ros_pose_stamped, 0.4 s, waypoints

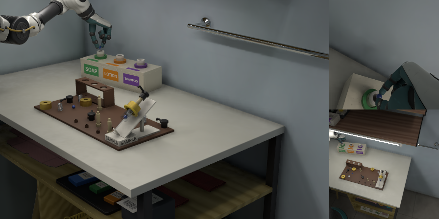R 729 -323 939, -1 0 -100, 84 -54 0, 1, tips 15 33 124, 16 55 125, 6 44 70, -10 41 62, -21 39 56. Base. Camera -1131 -1425 1469, 86 38 -35, 40 -91 0
pose: {position: {x: 0.7287, y: -0.3234, z: 0.9390}, orientation: {x: -0.877, y: -0.480, z: 0.002, w: 0.001}}
gripper: {position: 0.0010}
thumb: {thumb_x: 0.0150, thumb_y: 0.0335, thumb_z: 0.1241}
index: {index_x: 0.0163, index_y: 0.0552, index_z: 0.1252}
middle: {middle_x: 0.0065, middle_y: 0.0438, middle_z: 0.0697}
ring: {ring_x: -0.0097, ring_y: 0.0411, ring_z: 0.0616}
little: {little_x: -0.0213, little_y: 0.0394, little_z: 0.0563}
base: {forward: 0.0000, left: 0.0000, turn_left: 0.000}

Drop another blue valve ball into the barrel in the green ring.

pose: {position: {x: 0.7270, y: -0.3243, z: 0.9388}, orientation: {x: -0.877, y: -0.480, z: 0.001, w: 0.001}}
gripper: {position: 0.0005}
thumb: {thumb_x: 0.0154, thumb_y: 0.0380, thumb_z: 0.1232}
index: {index_x: 0.0169, index_y: 0.0518, index_z: 0.1241}
middle: {middle_x: 0.0064, middle_y: 0.0437, middle_z: 0.0698}
ring: {ring_x: -0.0097, ring_y: 0.0412, ring_z: 0.0613}
little: {little_x: -0.0210, little_y: 0.0393, little_z: 0.0568}
base: {forward: -0.0001, left: -0.0002, turn_left: 0.000}
